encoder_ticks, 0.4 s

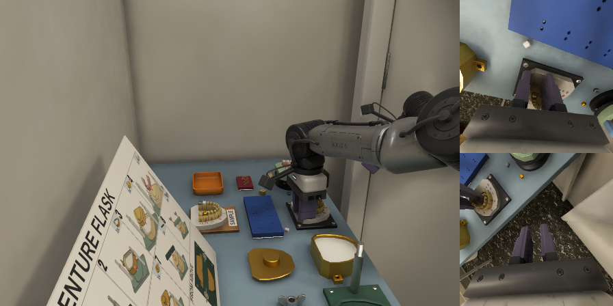R joints -22 10 -16 116 -10 -60 36, 335 -184 92, 57 0 -82, -20 -97 -14, 16. L joints 37 -2 -63 53 33 -75 76, 486 -29 33, -1 0 -100, 46 -89 0, 22. Torso joints 498. Base. Camera 474 751 501, 21 -90 -39, -97 -22 -1
1794,2158,1861,3372,1934,1370,2462,16,2464,2024,1328,2646,2423,1189,2916,22,498,0,0,2048

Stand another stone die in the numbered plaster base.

1864,2140,1858,3324,1952,1328,2447,27,2472,2053,1338,2720,2458,1143,2866,28,498,0,0,2048
